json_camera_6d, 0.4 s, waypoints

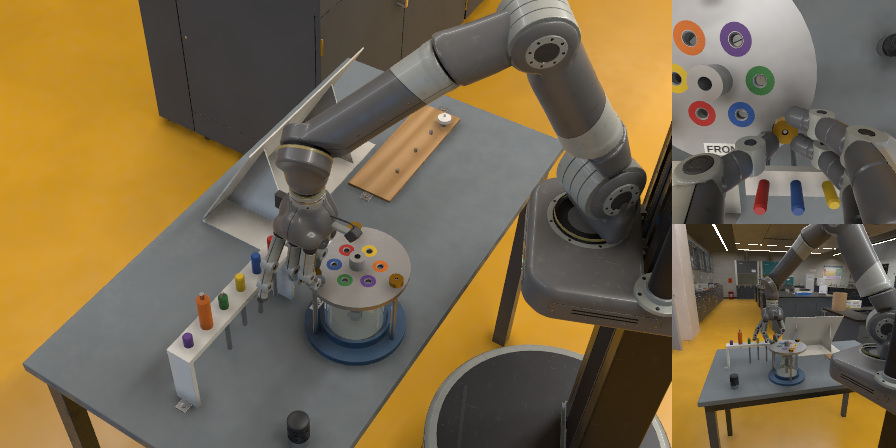R -49 76 1618, -1 68 73, -56 60 -57, 11, tips 0 -17 174, 30 9 177, 0 17 178, -30 95 176. Base. Camera 1431, 0 -69 -73
{"arm": {"position": [-0.049, 0.076, 1.618], "rotation": [0.825, 0.417, -0.381, -0.565, 0.600, -0.567], "gripper": 0.011, "thumb": [0.000, -0.017, 0.174], "index": [0.030, 0.009, 0.177], "middle": [0.000, 0.017, 0.178], "ring": [-0.030, 0.095, 0.176]}, "base": [0.000, 0.000, 0.000]}

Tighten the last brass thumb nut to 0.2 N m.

{"arm": {"position": [-0.047, 0.076, 1.618], "rotation": [0.768, 0.471, -0.434, -0.641, 0.558, -0.527], "gripper": 0.000, "thumb": [0.000, -0.011, 0.172], "index": [0.030, 0.004, 0.175], "middle": [0.000, 0.010, 0.176], "ring": [-0.030, 0.095, 0.176]}, "base": [0.000, 0.000, 0.000]}
